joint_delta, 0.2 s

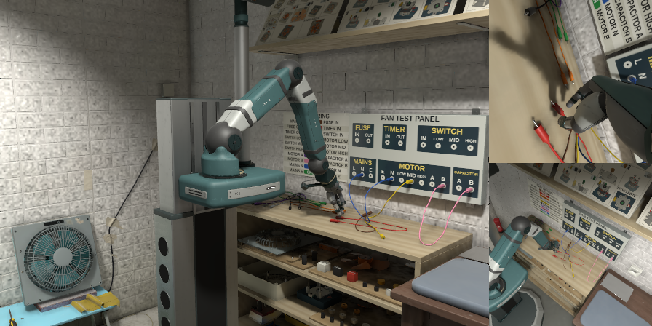R joints -88 46 114 -22 -31, 81 551 31, 32 14 -94, -39 92 0, 13, tips 15 27 124, 15 67 125, 7 43 74. Torso joints 660. Base. Camera 1120 -815 457, -76 64 -14, 65 76 -1

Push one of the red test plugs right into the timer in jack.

R492525493479491499t500500500i500500500m500500500 B500500500
